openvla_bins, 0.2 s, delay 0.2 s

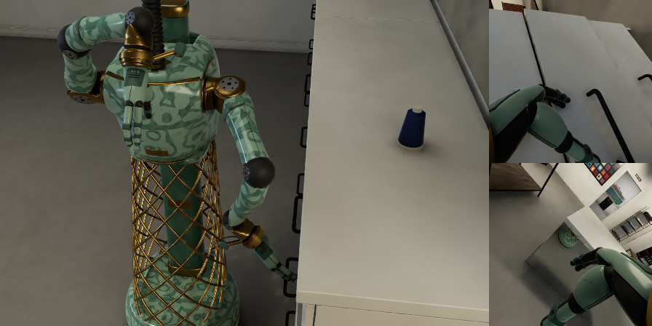R -200 -70 1069, -1 82 57, -13 57 -81, 81, tips 13 -10 103, 18 89 104, 3 90 105. L 103 276 1484, 53 35 77, -49 -61 62, 81, tips 12 11 103, 18 -89 104, 2 -91 105. Camera 1631, 1 -82 -57

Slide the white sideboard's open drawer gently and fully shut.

128 128 128 128 128 128 255 128 128 128 128 128 128 128 128 128 129 128 128 128 128 128 255 128 128 128 128 128 128 129 129 129
